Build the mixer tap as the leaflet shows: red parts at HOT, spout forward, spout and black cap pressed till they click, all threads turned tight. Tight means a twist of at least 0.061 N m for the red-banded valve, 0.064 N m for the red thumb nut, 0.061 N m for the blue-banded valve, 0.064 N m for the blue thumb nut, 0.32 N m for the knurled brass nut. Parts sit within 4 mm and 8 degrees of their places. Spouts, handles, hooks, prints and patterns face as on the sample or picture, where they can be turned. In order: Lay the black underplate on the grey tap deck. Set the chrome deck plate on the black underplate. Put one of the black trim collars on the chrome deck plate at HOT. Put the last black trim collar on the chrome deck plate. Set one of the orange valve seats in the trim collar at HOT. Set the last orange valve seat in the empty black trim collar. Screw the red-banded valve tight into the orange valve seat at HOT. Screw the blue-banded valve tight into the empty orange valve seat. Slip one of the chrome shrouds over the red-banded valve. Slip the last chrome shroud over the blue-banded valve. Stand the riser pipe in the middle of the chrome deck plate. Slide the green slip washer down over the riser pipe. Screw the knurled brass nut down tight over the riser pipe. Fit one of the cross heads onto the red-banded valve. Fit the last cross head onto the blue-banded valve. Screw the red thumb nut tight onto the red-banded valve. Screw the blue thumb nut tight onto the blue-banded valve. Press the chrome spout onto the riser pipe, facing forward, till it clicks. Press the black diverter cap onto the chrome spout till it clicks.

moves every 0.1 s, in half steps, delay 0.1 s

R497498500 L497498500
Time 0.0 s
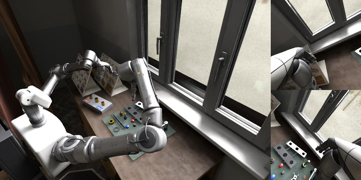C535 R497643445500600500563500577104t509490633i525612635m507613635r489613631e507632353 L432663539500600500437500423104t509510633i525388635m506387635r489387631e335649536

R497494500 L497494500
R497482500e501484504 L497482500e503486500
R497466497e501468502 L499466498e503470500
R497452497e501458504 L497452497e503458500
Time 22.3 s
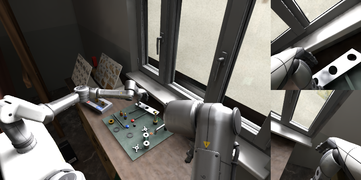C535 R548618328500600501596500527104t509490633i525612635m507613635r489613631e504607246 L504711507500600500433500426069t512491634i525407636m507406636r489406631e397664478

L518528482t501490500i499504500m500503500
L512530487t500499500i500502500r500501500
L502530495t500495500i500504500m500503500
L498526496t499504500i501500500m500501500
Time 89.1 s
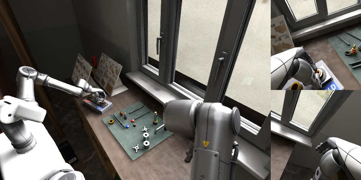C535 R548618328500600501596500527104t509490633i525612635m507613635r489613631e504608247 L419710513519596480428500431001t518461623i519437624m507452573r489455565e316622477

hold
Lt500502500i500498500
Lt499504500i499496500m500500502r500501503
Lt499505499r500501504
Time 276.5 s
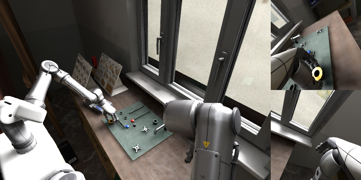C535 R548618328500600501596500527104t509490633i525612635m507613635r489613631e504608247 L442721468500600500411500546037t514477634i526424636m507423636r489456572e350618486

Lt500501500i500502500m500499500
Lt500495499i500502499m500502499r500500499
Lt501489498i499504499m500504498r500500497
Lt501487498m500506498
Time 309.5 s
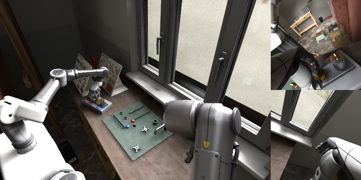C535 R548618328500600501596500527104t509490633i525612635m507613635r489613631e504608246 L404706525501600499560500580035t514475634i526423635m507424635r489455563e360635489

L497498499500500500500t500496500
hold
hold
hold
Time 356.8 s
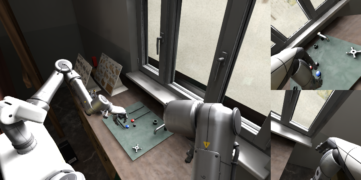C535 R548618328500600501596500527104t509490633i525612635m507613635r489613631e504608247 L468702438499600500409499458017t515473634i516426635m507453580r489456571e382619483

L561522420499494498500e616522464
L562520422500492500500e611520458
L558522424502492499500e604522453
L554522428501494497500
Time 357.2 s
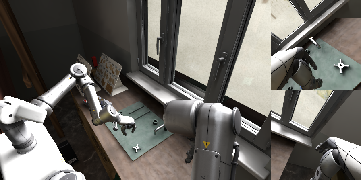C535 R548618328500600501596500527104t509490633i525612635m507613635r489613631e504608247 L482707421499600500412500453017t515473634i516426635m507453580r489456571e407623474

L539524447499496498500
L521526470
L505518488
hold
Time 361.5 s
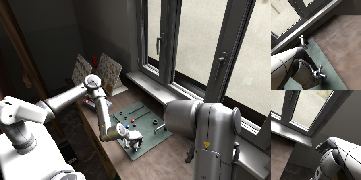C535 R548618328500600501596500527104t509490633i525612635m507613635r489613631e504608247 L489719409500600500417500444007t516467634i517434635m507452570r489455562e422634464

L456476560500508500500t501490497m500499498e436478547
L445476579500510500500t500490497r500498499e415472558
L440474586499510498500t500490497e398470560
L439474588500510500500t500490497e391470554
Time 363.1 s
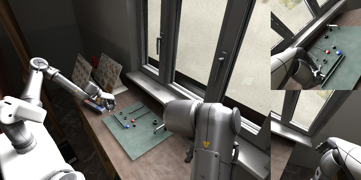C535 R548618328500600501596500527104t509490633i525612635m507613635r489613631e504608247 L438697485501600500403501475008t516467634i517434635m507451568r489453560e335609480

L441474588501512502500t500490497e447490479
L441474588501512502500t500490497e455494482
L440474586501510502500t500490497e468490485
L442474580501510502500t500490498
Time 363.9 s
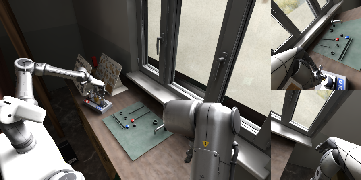C535 R548618328500600501596500527104t509490633i525612635m507613635r489613631e504608247 L420692513501600500401501487008t516467634i517434635m507451568r489453560e321608475

L497500499t500490497
Lt500490497
Lt500490497
Lt500490497
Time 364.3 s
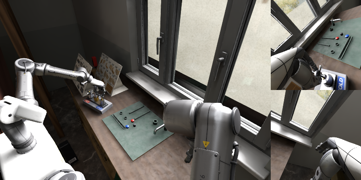C535 R548618328500600501596500527104t509490633i525612635m507613635r489613631e504608247 L420692513500600500401500487008t516467634i517434635m507451568r489453560e321608475

Lt500490497
L501498497t500490497
Lt500490497
Lt500490498
Lt500490498
Lt500490497
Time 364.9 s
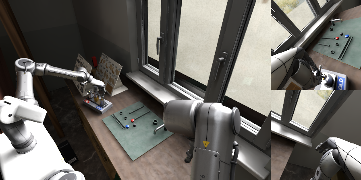C535 R548618328500600501596500527104t509490633i525612635m507613635r489613631e504608247 L420692513500600500401500487008t516467634i517434635m507451568r489453560e322608475

Lt500490497
L499502498498500501500t500490497
L499508498496500500500t500490497
L499510498496500500500t500490497
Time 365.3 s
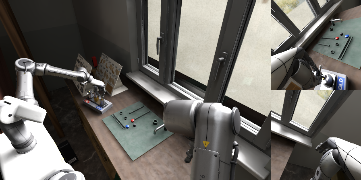C535 R548618328500600501596500527104t509490633i525612635m507613635r489613631e504608247 L420692513500600499401500487008t516467634i517434635m507451568r489453560e322608476

L500508500t500490497
L499506498t500490497
L497504499t500490497
L497504499t500490497
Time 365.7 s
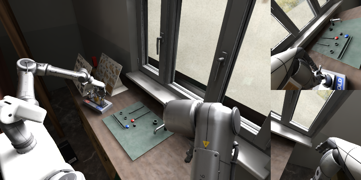C535 R548618328500600501596500527104t509490633i525612635m507613635r489613631e504608247 L420695513500600497401499487008t516467634i517434635m507451568r489453560e323609476

L499506498t500490497
L499508498t500490497
L499508498t500490498
L497510499t500490498
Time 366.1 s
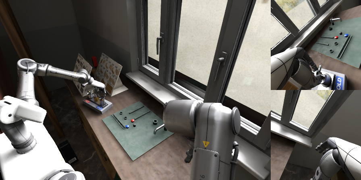C535 R548618328500600501596500527104t509490633i525612635m507613635r489613631e504608247 L420696513500600497401499487008t516467634i517434635m507451568r489453560e324609477

L497510499t500490497
L499510498t500490497
L499506498t500490497
L499502498t500490497
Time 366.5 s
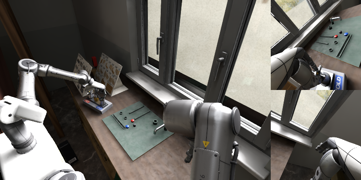C535 R548618328500600501596500527104t509490633i525612635m507613635r489613631e504608247 L420699513500600497401499487008t516467634i517434635m507451568r489453560e324610477

Lt500490497
Lt500490497
Lt500490497
Lt500494498i501506498
Lt500499500i500501500
Lt500501500i500499500
hold
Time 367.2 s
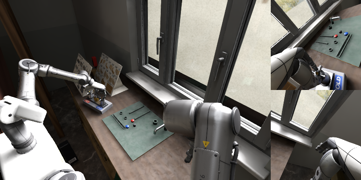C535 R548618328500600501596500527104t509490633i525612635m507613635r489613631e504608247 L420699513500600497401499487009t516468634i517433635m507451568r489453560e324610477

Lt500501500i500499500
Li500499500
Lt500504500i500496500
Lt499504500i499494500m500499503r500502504
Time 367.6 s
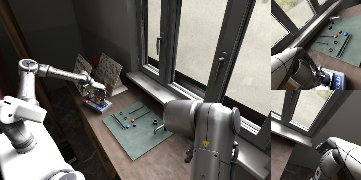C535 R548618328500600501596500527104t509490633i525612635m507613635r489613631e504608247 L420699513500600497401499487011t515469634i517432635m507451568r489453560e324610477

Lm500502507r500501505
Li500497500m500501505r500501506
Lm499501507r500501506
Lm499500506
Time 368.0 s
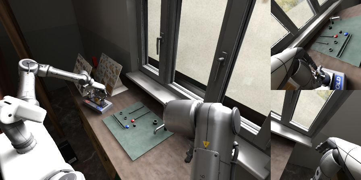C535 R548618328500600501596500527104t509490633i525612635m507613635r489613631e504608247 L420699513500600497401499487017t515473634i516425635m507452574r489455567e324610477

L497492499r500502504
L498478501e503490496
L498464505m500500502
L497454513
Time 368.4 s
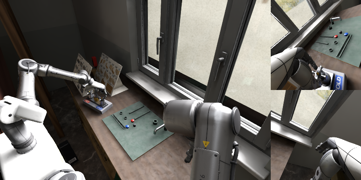C535 R548618328500600501596500527104t509490633i525612635m507613635r489613631e504608247 L420696513500600498401500487018t515473634i517425635m506453579r489457571e324609476

L495454516
L495460516503500501500
L496474511
L498486505
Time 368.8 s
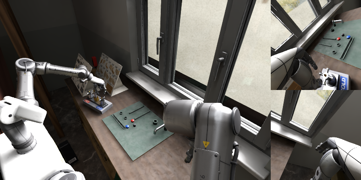C535 R548618328500600501596500527104t509490633i525612635m507613635r489613631e504608247 L420687517500600499401500487017t515473634i517425635m506453580r489457571e322608475

hold
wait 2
Lt500501500i500499500
Lt499507502i500492502m500499508
Lt497519502i501480502m499493528
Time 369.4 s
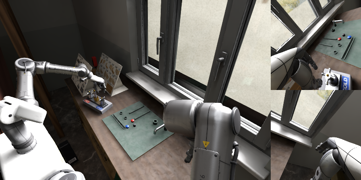C535 R548618328500600501596500527104t509490633i525612635m507613635r489613631e504608247 L419687517499600499401499487021t514475634i517422636m507453582r489457571e322608475

Lt495529500i504471500m498466548
Lt496529498i508473498m500441544
Lt497519497m501450524
Li505493498m501470504
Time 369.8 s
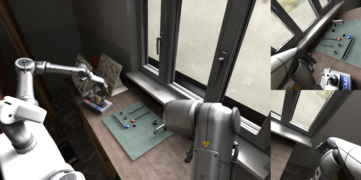C535 R548618328500600501596500527104t509490633i525612635m507613635r489613631e504608247 L420687517499600499401499487088t510505634i523392636m505409634r489457571e322608475

Lm501486500
hold
Li500499500
hold
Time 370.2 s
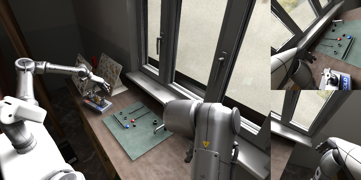C535 R548618328500600501596500527104t509490633i525612635m507613635r489613631e504608247 L419687517499600499401499487104t509510633i526388635m507387635r489457571e322608475

L504502494t501495501i500506501m500503500
L516506479500502500500t501492501i500510501m500507500
L530512462502506499500t502489500i500511500m500509500
L545518446502508499500t502489500i500510500m500510500e534490510
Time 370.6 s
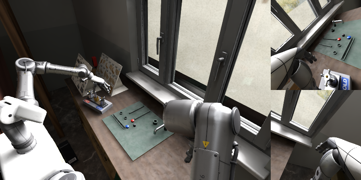C535 R548618328500600501596500527104t509490633i525612635m507613635r489613631e504608247 L423688513499600499401499489090t510502634i526398636m507394635r489457571e324607476

L557522436500508500500t502490500i500510500m500510500e547486513
L564524430499510498500t502491500i500511500m500511500e555492515
L564526432499510498500t502490500i500511500m500511500e561494514
L567524437502510499500t502490500i500510500m500511500e570494514
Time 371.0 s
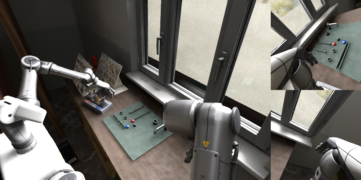C535 R548618328500600501596500527104t509490633i525612635m507613635r489613631e504608247 L437694499499600499400499496064t512489634i526411636m507407635r489457571e336605479

L572524444502510499500t502489500i500510500m500511500e577498515
L577526448499510498500t502490500i500505500m500511500e584506516
L580528454499510498500t500497500i500506500m500505500e585512513
L581526457501510497500t500498500m500505500e588514510
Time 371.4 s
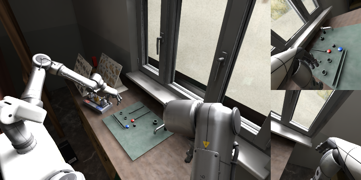C535 R548618328500600501596500527104t509490633i525612635m507613635r489613631e504608247 L452699489499600499400499503042t514478634i526420636m506420636r489457571e353605482

L582524459501510497500t500501500i500501500m500501500
L583524461501510497500t500496499i500502499m500503499
L581524462501510497500t500501500i500501500m500501500
L576524464501508497500t500498500
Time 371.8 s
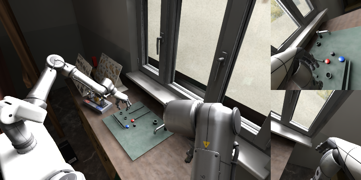C535 R548618328500600501596500527104t509490633i525612635m507613635r489613631e504608247 L473706479500600500401500512037t514477633i526424635m506423635r489457571e372610482

L564524471501508497500t500498500i500502500m500501500
L540526482t500500501i500499500e553520494
L518524491t500499501i500499500e532518497
Le512514501
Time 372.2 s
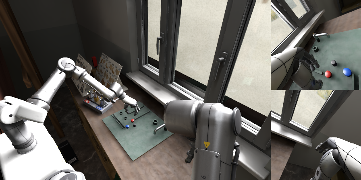C535 R548618328500600501596500527104t509490633i525612635m507613635r489613631e504608247 L483711474500600500401500515037t514476634i526423635m506423635r489457571e383614481

L497502499500500500500t500499500
hold
hold
L494510487
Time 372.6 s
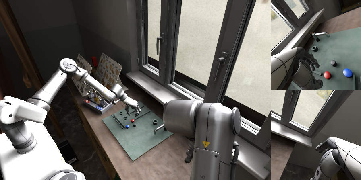C535 R548618328500600501596500527104t509490633i525612635m507613635r489613631e504608247 L483712474500600500401500515036t514475634i526423636m506424635r489457571e384614481

L492522475
L493530477
L495532485
L496532491
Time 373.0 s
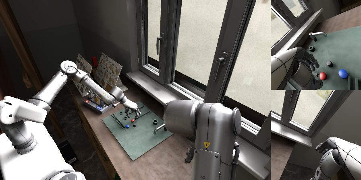C535 R548618328500600501596500527104t509490633i525612635m507613635r489613631e504608247 L482717470500600500401500515036t514475634i526423636m506424635r489457571e382622484

L496528497
L497516499
hold
hold
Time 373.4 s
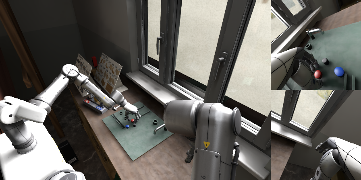C535 R548618328500600501596500527104t509490633i525612635m507613635r489613631e504608247 L482722469500600500401500515036t514475634i526423636m506424635r489457571e382626485

hold
hold
hold
L496498500
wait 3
Lt501495500i500504500m500503500
L498498501t501494500i500505500m500504500
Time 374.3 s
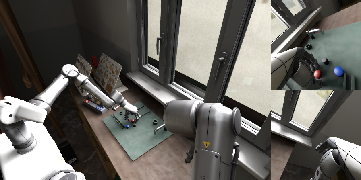C535 R548618328500600501596500527104t509490633i525612635m507613635r489613631e504608247 L482722469500600500401500515032t515473634i526425636m506425635r489457571e382626485

Lt501494500i500506500m500504500
Lt501495500i500506500m500504500
Lt501496500i500506500m500505500
Lt501495500i500506500
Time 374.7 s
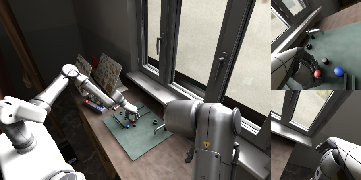C535 R548618328500600501596500527104t509490633i525612635m507613635r489613631e504608247 L482722469500600500401500515021t515468635i526431636m507429635r489457571e382626485

Lt500500499i500501500m500505500
Lm500505500
Lm500505500
Lt501494499i499505499m500500499
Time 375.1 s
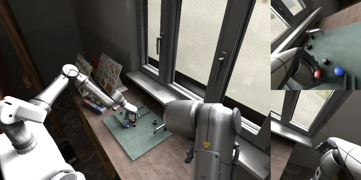C535 R548618328500600501596500527104t509490633i525612635m507613635r489613631e504608247 L482722469500600500401500516020t515469634i526432636m507434636r489457571e382626485

Lt501489498i499506498m500501498r500500498
Lt501489498m500502498r500500497
Lt501491498r500500497
Lt501491498i499506499r500500497
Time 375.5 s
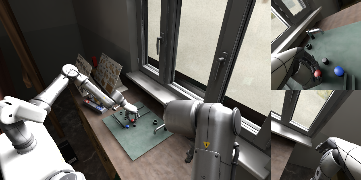C535 R548618328500600501596500527104t509490633i525612635m507613635r489613631e504608247 L482722469500600500401500515018t516467634i526433636m507433635r489457568e382626485

Lt501492498r500500497
Lt501492498r500500497
hold
L497494499t501492498i499506498r500499497
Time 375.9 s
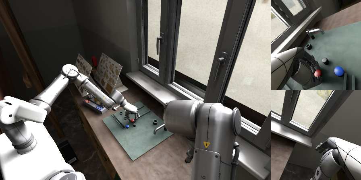C535 R548618328500600501596500527104t509490633i525612635m507613635r489613631e504608247 L482722469500600500401500515018t516467634i526433636m507433635r489457565e382626485

L497482499
L489472505500498500500
L476464514500494500500t501492498r500499498
L458460528500486500500
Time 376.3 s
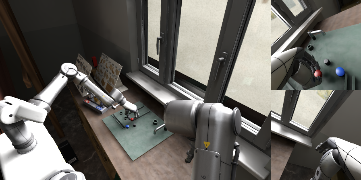C535 R548618328499600501596500527104t509490633i525612635m507613635r489613631e504608247 L479715471500600500401500512018t516467634i526433636m507433635r489455562e379622485

L436458543500478500500
L421458553500474500500t501491498r500499499
L417456557500472500500
L419456556500472500500t501490498i499507498m500504499e417474495
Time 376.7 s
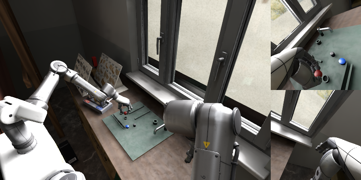C535 R548618328500600501596500527104t509490633i525612635m507613635r489613631e504608247 L465707482500600500400500495018t516467634i526433636m507433635r489454560e359618486

L420456555500474500500t501489497i499508498
L420456555500474500500t501488497
L419458556498472501500t501488497r500499500
L419456558498472501500t501488497
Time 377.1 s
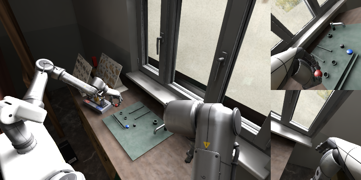C535 R548618328500600501596500527104t509490633i525612635m507613635r489613631e504608247 L447698494501600500403501474017t516467634i526433636m507433635r489454560e340613483

L421456557501472502500t501488497
L419456556501472502500t501489497e436480474
L419454556501472502500t501489497i498508497
L419456556501472502500t501489497
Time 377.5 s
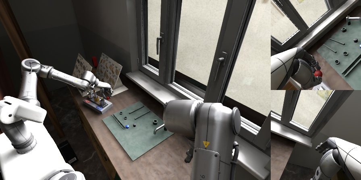C535 R548618328500600501596500527104t509490633i525612635m507613635r489613631e504608247 L428687508501600500412501452017t516467634i526433636m507433635r489453560e324610477

L421456557500472500500t501488497
L421456557500472500500t501488497
L419456558501472502500t501489497
L419456556501472502500t501488497
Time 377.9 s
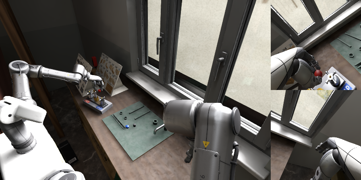C535 R548618328500600501596500527104t509490633i525612635m507613635r489613631e504608247 L412679520501600500423501436017t516467634i526433636m507433635r489453560e311610471

L420454555501472502500t501488497
L421472557501472502500t501488497
L422506555500474500500t501488497
L436542546500478500500t501488497
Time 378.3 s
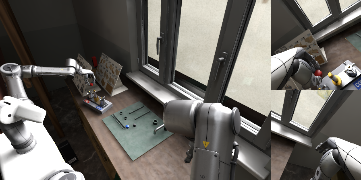C535 R548618328500600501596500527104t509490633i525612635m507613635r489613631e504608247 L393676533501600500440501420017t516467634i526433636m507433635r489453560e303612466

L454572534501484502500t501490497i499507498
L473576518501490502500t501489497i499508498
L486562507t501488497
L494536501502498499500t501490498i498507498
